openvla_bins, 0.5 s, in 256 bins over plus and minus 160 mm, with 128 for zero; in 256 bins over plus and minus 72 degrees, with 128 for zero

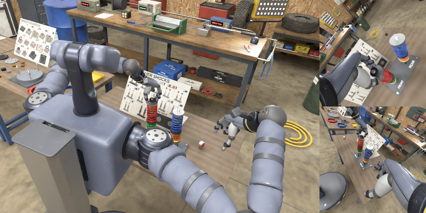R 219 116 811, -38 77 52, -12 -60 79, 48, tips 15 4 124, 15 90 125, 6 44 74, -10 40 66, -22 39 60. L -40 -37 1136, -6 81 59, -84 27 -46, 36, tips 15 -22 125, 24 -72 125, 7 -72 125, -10 -41 62, -22 -39 57. Base. Camera 1687, 5 -80 -60

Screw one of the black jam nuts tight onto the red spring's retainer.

128 128 128 128 128 128 127 128 128 128 128 128 128 128 128 128 128 128 128 128 128 128 128 128 128 134 51 70 66 128 123 128 128 132 128 128 131 128 128 129 131 129 128 129 128 128 128
